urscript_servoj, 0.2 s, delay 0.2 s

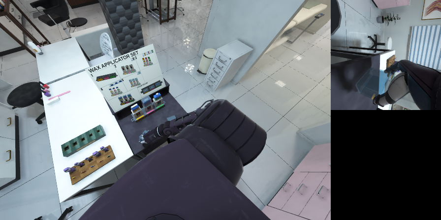R joints 6 47 -66 95 59 0 -91, 337 -91 67, 72 13 -68, -17 99 0, 61, tips 13 5 105, 19 80 107, 5 75 105, -8 34 53, -18 33 48. Torso joints 814. Base. Head -44 61. Camera 98 -48 782, 35 -34 -87, -69 -72 0
servoj([0.1124, 0.8119, -1.1474, 1.6647, 1.0293, 0.0036, -1.5920])
rq_move(63)
set_thumb([0.013, 0.005, 0.105])
set_index([0.019, 0.080, 0.107])
set_middle([0.005, 0.075, 0.105])
set_ring([-0.008, 0.034, 0.053])
set_little([-0.018, 0.033, 0.048])
set_torso([0.814])
set_base([0.000, 0.000, 0.0000])
set_head([-0.7664, 1.0635])

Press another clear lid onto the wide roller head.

servoj([-0.1728, 0.8254, -0.6672, 2.0323, 0.8749, -0.3766, -1.5049])
rq_move(116)
set_thumb([0.014, 0.042, 0.098])
set_index([0.018, 0.065, 0.108])
set_middle([0.005, 0.051, 0.099])
set_ring([-0.008, 0.034, 0.051])
set_little([-0.017, 0.034, 0.046])
set_torso([0.815])
set_base([0.000, 0.000, -0.0001])
